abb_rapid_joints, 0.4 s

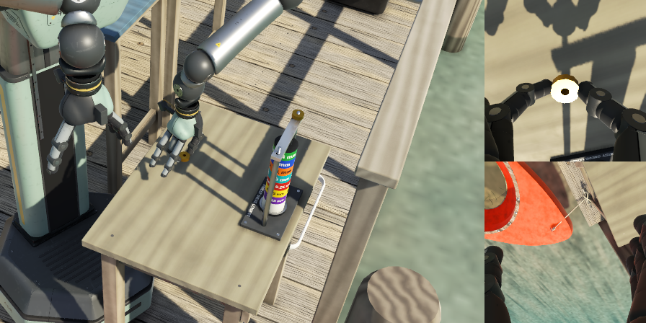R joints -40 141 55 108 -79 35 60, 497 -245 432, 0 0 -100, 0 100 0, 126, tips 0 -75 145, 23 74 147, 0 74 147, -23 74 147. L joints 84 33 -121 125 -63 -23 89, 337 149 64, 1 0 -100, -2 100 0, 23, tips 0 21 144, 23 -88 140, 0 -20 146, -23 -88 140. Torso joints 791. Base. Camera 1297 -751 1334, -46 55 -70, 69 72 11
T_ROB_R: MoveAbsJ [-39.6,141.3,54.8,107.6,-78.9,35.5,60.4], vmax, fine, tool0;
T_ROB_R: g_MoveTo 126.1;
T_ROB_R: Set_thumb [0.0,-75.3,145.1];
T_ROB_R: Set_index [23.0,73.6,146.7];
T_ROB_R: Set_middle [0.0,73.6,146.7];
T_ROB_R: Set_ring [-23.0,73.6,146.7];
T_ROB_L: MoveAbsJ [84.3,32.6,-121.4,124.6,-63.2,-23.5,89.1], vmax, fine, tool0;
T_ROB_L: g_MoveTo 22.8;
T_ROB_L: Set_thumb [0.0,20.9,144.3];
T_ROB_L: Set_index [23.0,-88.0,140.0];
T_ROB_L: Set_middle [0.0,-19.7,145.7];
T_ROB_L: Set_ring [-23.0,-88.3,140.5];
Set_torso [791.2];
Set_base [0.0,0.0,0.0];

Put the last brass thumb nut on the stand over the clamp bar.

T_ROB_R: MoveAbsJ [-39.5,141.3,54.8,107.6,-78.9,35.6,60.3], vmax, fine, tool0;
T_ROB_L: MoveAbsJ [94.1,36.3,-113.4,123.6,-70.6,-9.1,102.7], vmax, fine, tool0;
T_ROB_L: g_MoveTo 7.8;
T_ROB_L: Set_thumb [0.0,12.9,142.3];
T_ROB_L: Set_index [23.0,-81.8,143.4];
T_ROB_L: Set_middle [0.0,-6.1,141.2];
T_ROB_L: Set_ring [-23.0,-89.7,139.6];
Set_base [-0.1,-0.1,0.0];
